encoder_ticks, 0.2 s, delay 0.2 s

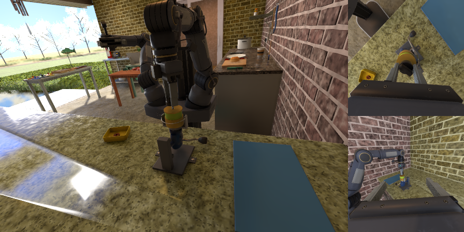R joints -6 -40 -20 118 49 67 96, 283 -216 391, 62 78 -9, 79 -62 4, 110. L joints -33 38 -44 60 5 89 132, 549 205 208, 0 0 -100, 70 72 0, 37. Torso joints 576. Base. Camera 967 417 385, -80 -40 -45, -40 91 -11
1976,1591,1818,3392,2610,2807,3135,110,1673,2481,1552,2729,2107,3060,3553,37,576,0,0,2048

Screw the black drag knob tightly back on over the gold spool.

1976,1591,1818,3392,2610,2808,3135,110,1669,2484,1542,2734,2113,3056,3593,28,576,0,0,2048
